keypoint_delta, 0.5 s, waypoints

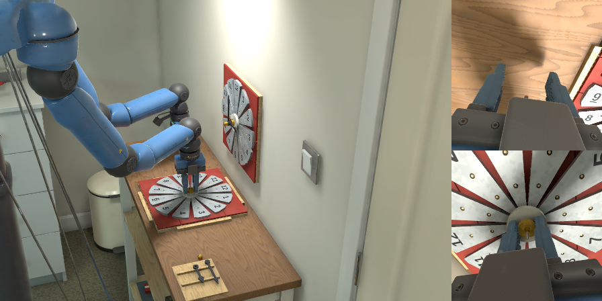R -108 1059 1698, 0 100 0, -96 0 -26, 24. L -159 1045 1956, 0 100 0, 33 0 -94, 59. Base. Camera 1106, 0 47 88, 100 -1 0

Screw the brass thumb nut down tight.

R501499501514500502484500496 L500500500 B500501500
